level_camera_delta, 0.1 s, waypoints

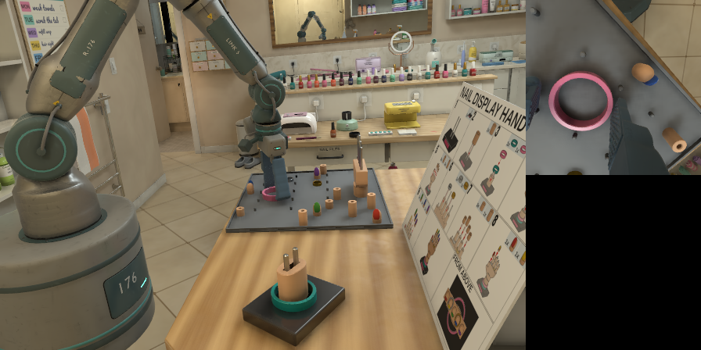R -16 388 1037, -4 99 10, -32 -11 94, 78. Camera 1291, -3 33 95, 100 10 0

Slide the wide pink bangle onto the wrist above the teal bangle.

R500505500500500500500
